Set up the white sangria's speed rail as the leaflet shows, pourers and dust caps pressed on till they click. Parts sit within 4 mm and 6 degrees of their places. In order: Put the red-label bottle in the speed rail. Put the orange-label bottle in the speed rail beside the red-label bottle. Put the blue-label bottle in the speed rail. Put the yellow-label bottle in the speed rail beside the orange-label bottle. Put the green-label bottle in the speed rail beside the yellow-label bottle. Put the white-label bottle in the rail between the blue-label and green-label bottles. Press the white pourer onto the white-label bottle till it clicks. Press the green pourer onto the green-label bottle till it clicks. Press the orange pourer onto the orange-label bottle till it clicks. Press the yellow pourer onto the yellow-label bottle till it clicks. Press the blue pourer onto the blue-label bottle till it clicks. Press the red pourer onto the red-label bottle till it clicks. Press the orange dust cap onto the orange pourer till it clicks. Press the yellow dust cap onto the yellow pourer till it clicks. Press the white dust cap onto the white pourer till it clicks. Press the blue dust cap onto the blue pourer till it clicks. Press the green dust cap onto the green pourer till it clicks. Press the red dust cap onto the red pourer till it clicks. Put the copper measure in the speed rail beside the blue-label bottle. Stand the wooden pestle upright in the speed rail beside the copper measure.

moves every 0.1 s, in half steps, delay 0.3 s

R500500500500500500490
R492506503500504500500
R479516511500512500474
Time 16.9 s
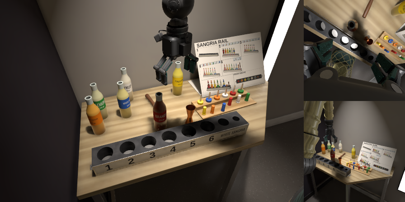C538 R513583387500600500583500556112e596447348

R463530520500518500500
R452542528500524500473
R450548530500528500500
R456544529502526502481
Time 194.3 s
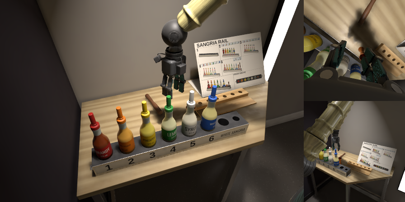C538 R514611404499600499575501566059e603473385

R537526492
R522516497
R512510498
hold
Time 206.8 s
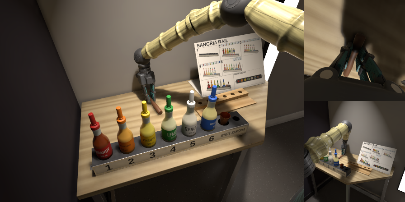C538 R484652448511597476590500543021e563534404

R517444493503496508500e544444508
R540424484508490515500e578408508
R559422475511484523500
R569424471512482526500
R570430471512480528500
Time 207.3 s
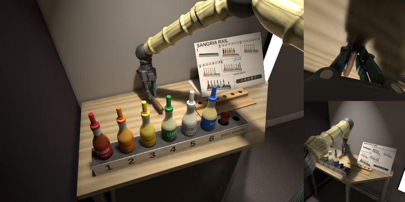C538 R487645448508597479589503545021e568528405

R570434471512480528500
R570438469512480526500e639444493
R570440469512480526500
R569442471512480528500
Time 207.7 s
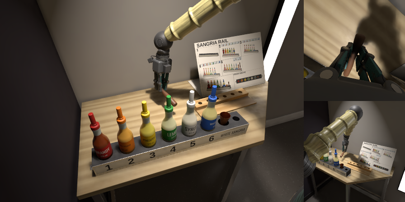C538 R501629442489599490580515559021e594505405

R566446470512480528500
R566452468512480526500
R568458466512480526500
R566462466512480528500e651528479
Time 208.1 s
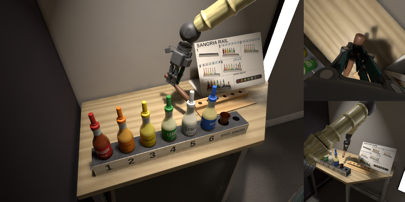C538 R517615435469595498565524572021e625493402

R566466466512482528500e652546477
R565470464512482528500e649558471
R559474463512482526500
R555480463512482525500
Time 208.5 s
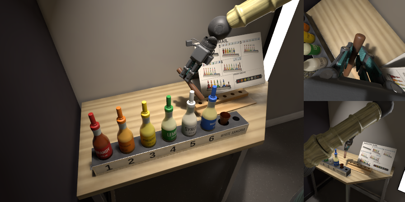C538 R532606428449586501548528583021e657494397

R552486466512482525500
R550490466511484523500
R548492467509484521500
R542494469509486521500
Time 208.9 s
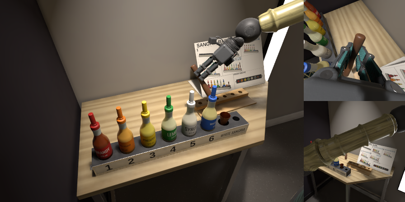C538 R545601420432574501531527591021e688509389

R538498470509486519500
R538500470509486519500
R536500470509488519500
R536500468509488519500
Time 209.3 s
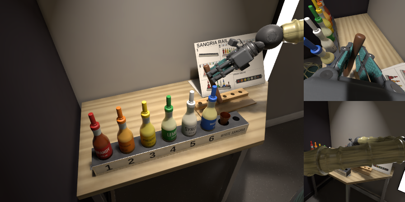C538 R556599413421562499516523596021e711534380

R536502470509486519500e541634437
R540504468509486521500e536620428
R547508463511484521500e532612418
R553510460511482523500e529606411
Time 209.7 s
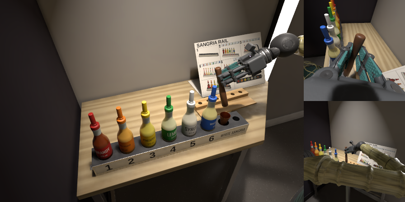C538 R564600407414550495504517599021e725566368

R557512459512482526500e526590405
R547518463511484523500e520564418
R534520473509488517500e509544442
R518518485503492510500
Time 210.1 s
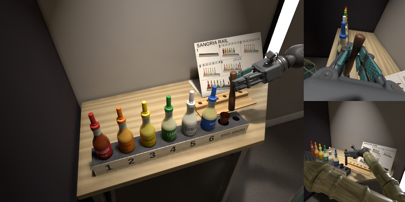C538 R576602398407535488490507599021e733592350

R507516493501496504500
hold
hold
R498500500
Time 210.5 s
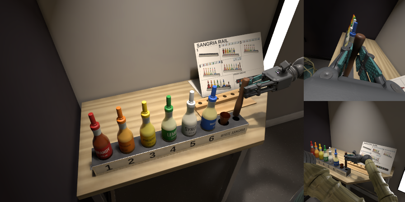C538 R583606393405525482482500598021e736603336

hold
hold
hold
hold
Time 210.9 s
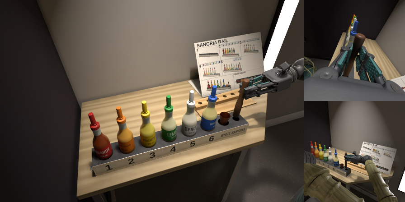C538 R583606393405525482482500598021e736604335

hold
R498500498
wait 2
R500500500
R504510501
R509522503
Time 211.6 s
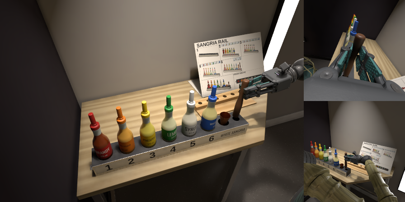C538 R583606393405525482482500598021e735604335

R508524501
R502522500
hold
R500502498
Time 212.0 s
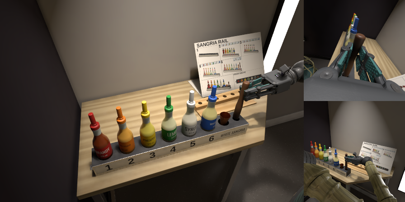C538 R584609394405525482482500598021e736605334

hold
hold
R498520500
R498540500
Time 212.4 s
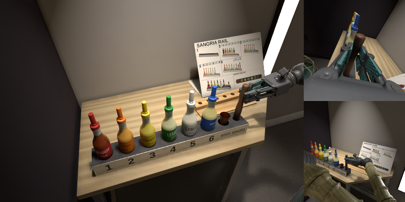C538 R584612393405525482482500598021e736606333

R498548500e495520493
R500546500
R500536500
R498524500
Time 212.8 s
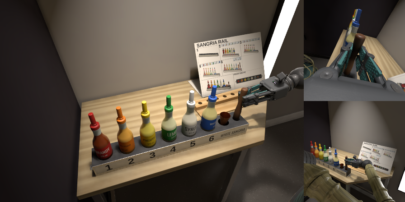C538 R584618393405525482482500598021e735607332

R498512500
R500504500
hold
hold
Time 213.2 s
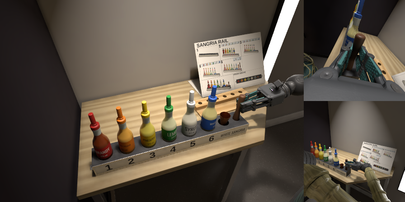C538 R584625393405525482482501598021e735610331

R500498500502500500521
hold
R502500500
R506498499
R521494503
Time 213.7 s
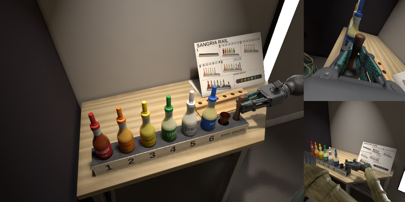C538 R584625394405525482482500598025e735610331

R537490507
R556486510e507516454
R569480514e507518450
R573478515
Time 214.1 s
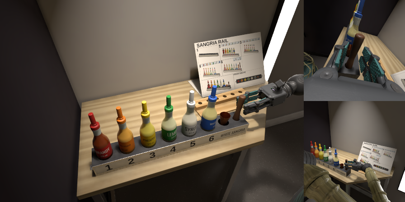C538 R586625394405525482481500598042e735610329

R569480514
R552486510
R535490507
R517494504
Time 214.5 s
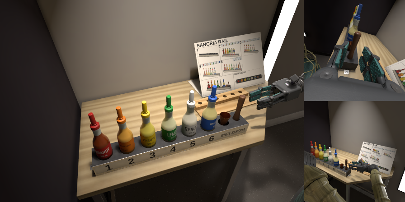C538 R601621397405526483482500598042e737613319

hold
hold
hold
hold
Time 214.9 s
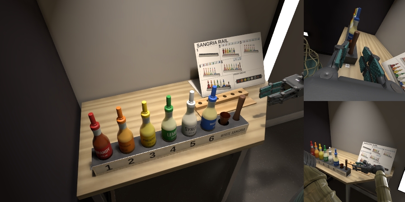C538 R610619398405525482482500598042e738613314

hold
hold
hold
hold
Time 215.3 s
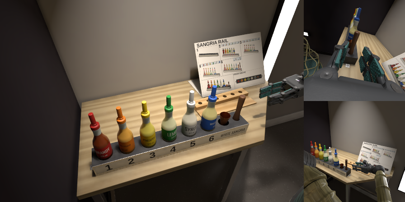C538 R610619398405525482482500598042e738613314

hold
hold
hold
hold
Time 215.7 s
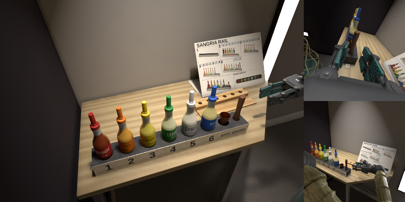C538 R610619398405525482482500598042e738613314

done
